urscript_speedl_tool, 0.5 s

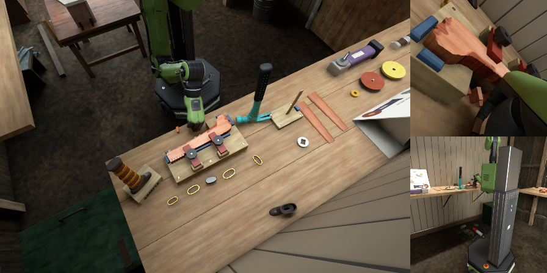R -52 780 421, -26 96 -8, 29 0 -96, 7, tips 15 32 124, 15 63 125, 6 45 63, -10 42 56. Base. Camera 1623, -1 90 43, 100 1 0

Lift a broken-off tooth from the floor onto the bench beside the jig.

speedl(in_tool([0.002, 0.000, 0.005, 0.00, 0.00, 0.00]), a=5)
rq_move(219)
set_thumb([-0.002, -0.027, 0.005])
set_index([-0.003, 0.028, 0.005])
set_middle([0.000, 0.000, 0.000])
set_ring([0.000, -0.001, 0.000])
set_base([0.000, 0.000, 0.000])
